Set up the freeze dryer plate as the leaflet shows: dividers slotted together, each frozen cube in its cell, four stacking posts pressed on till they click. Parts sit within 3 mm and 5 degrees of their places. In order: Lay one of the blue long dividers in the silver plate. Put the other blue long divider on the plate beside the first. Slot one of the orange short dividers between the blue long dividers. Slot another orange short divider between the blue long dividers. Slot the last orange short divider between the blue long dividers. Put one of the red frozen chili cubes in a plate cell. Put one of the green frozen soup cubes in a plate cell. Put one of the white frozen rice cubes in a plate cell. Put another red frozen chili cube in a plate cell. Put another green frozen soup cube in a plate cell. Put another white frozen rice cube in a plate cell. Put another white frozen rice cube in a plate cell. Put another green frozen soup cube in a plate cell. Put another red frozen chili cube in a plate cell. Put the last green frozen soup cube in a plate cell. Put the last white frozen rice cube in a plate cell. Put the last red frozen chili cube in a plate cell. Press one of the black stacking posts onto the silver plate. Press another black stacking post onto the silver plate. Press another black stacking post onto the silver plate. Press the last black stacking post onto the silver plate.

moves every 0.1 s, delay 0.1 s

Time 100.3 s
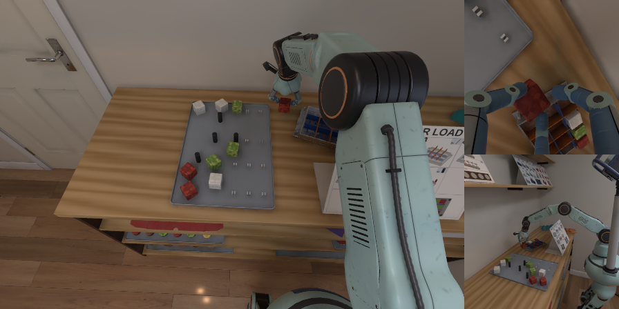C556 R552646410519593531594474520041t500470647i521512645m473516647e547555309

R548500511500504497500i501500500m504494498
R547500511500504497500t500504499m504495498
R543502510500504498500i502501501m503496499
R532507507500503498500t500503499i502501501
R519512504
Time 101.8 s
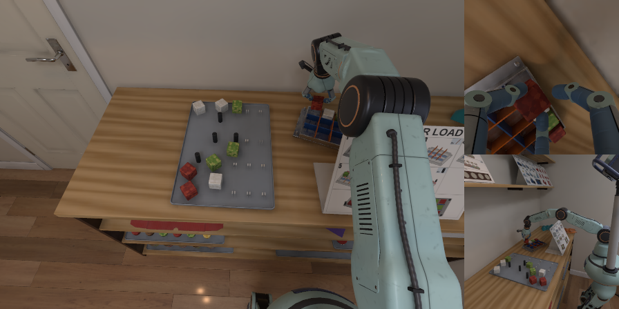C556 R584651417527592528594469511040t500470647i521511645m474516647e560568315

R499518498502500499500
R499517499502500499500
R500516500
R500516500
R500512500
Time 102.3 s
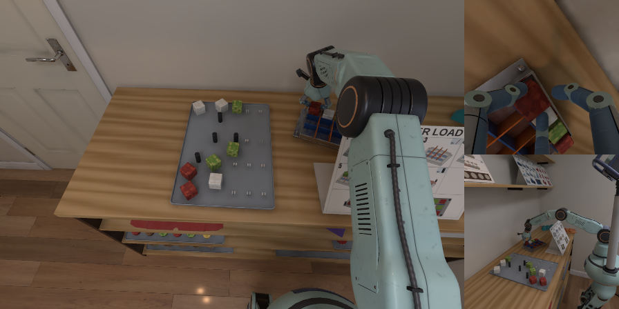C556 R583659416528591531594467509040t500471647i520512645m474516647e559569316

hold
Ri501500500m504493498
hold
hold
Rt500503499m502496499
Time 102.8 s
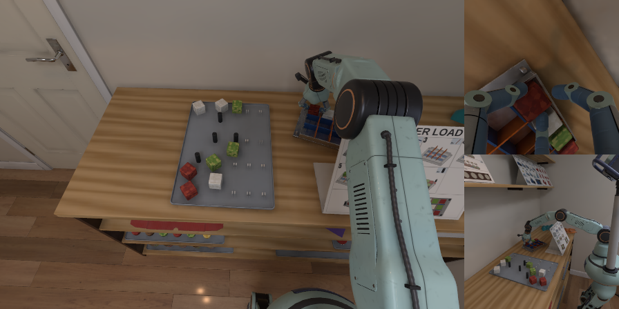C556 R583662416528591531594467509040t500471647i521512645m474516647e559571316

Rt500499500i499500500m501500500
Rt500498500i501501500m498501500
Rt500496500i503502500m497502500
Rt500495500i507504501m495502500
Ri507504501m496501499
Rt500498500i506504501m498500499
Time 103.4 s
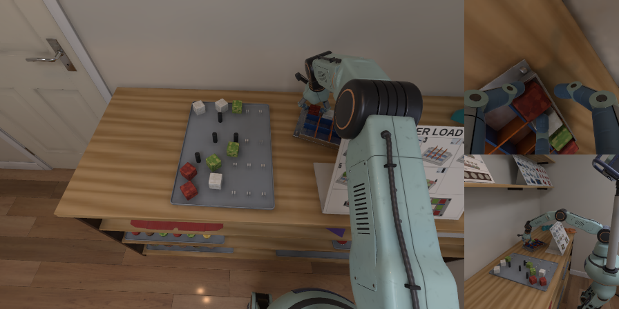C556 R583662416528591531594467509050t500466647i525514645m470519647e559571316

Ri504502501m500499499
R500499500
R500496500i502501501
R500489500
R500480500m501499500
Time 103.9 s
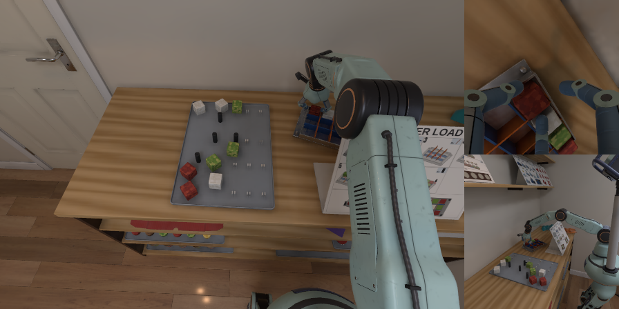C556 R583661416528591531594467509055t500465647i530517646m469519646e559570316

R491475501500499501500
R476477502500497502500
R462483503501495502500
R452494504502494502500
R448501505502493503500
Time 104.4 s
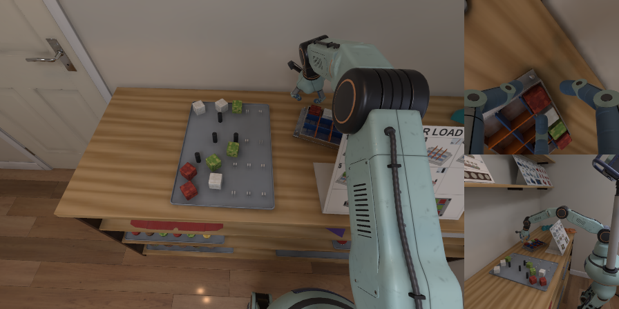C556 R571650417525591534594469514054t500465647i530517647m469518646e555564314

R447503505501493503500
R447502505502493503500
R447502504502493503500
R448502504502493503500
R447502505502493503500
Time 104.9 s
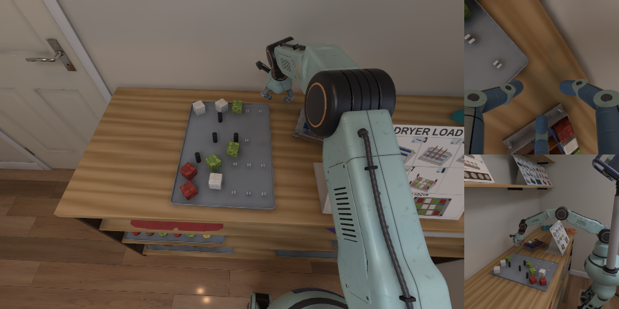C556 R542651420515591540593473525054t500465647i530517647m470518646e543564314

R448502505503493503500
R447502504503493502500
R449503504503493502500
R454504504503494502500
R465509504502496502500
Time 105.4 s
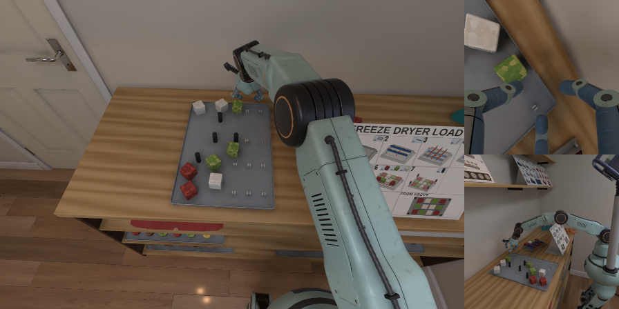C556 R513653423506589545590475536054t500465647i530517647m470518646e532569314

R480514502501497502500
R492514501
R498507500
hold
hold
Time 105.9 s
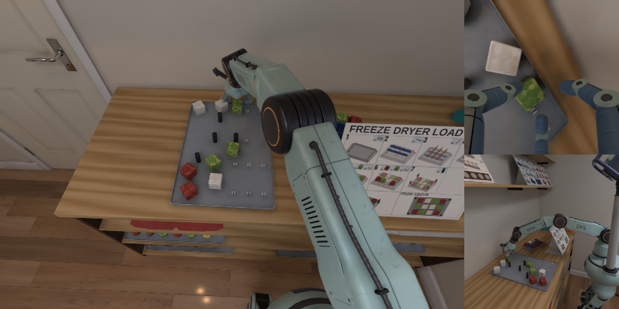C556 R505658423503588547589477539054t500465647i530517647m470518646e527575315

hold
R500507501t500499500i501501500m499500500
R500513501
R500515501500500499500
R500512500t500499500
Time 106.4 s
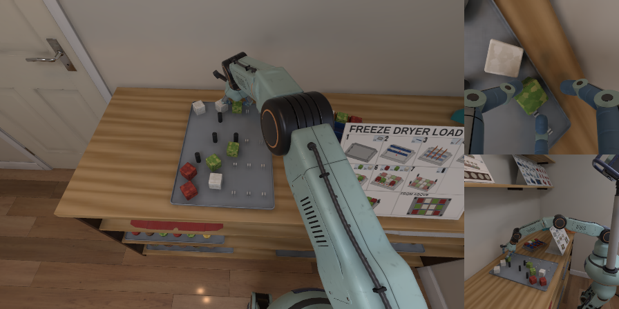C556 R505661424503588547589477539056t500464647i531518647m469518646e527577315

R500507500
hold
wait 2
Rt500505500i495497500m504498500
hold
Rt500505500
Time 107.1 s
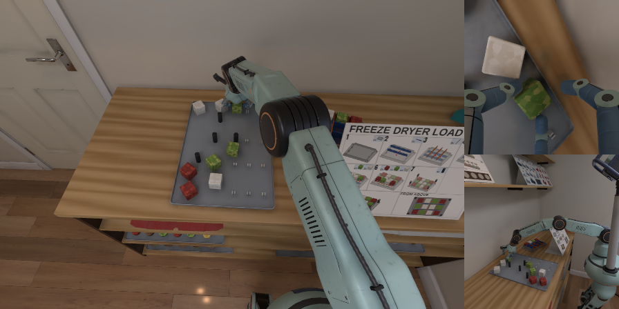C556 R505664424504588547589476539055t500464647i531518647m469518646e527579316

Rt500505500i497498500m504498500
Rt500506498i493496497m507496498
Rt500518493i478487489m522487490
Rt500527487i468481480m533480480
Rt500523489i477487486m527481484
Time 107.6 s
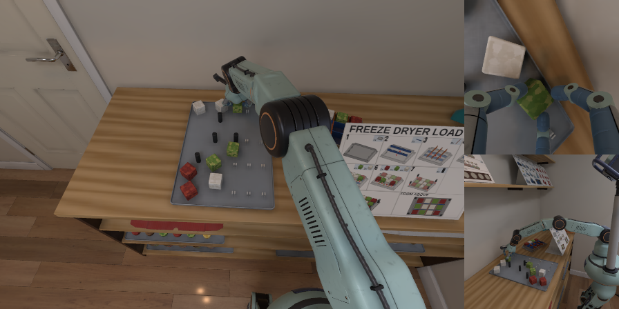C556 R505664424504588547589476539033t500472646i514508641m478518645e527580316

R500493500t500521492i492495497m517477489
R500482500t500514495i509505508m501476496
R501470499t500510497i515509511m494478499
R503460498500499500500t500508498i515509509m493483500
R515463494500495499500t500507498i511507506m496488500
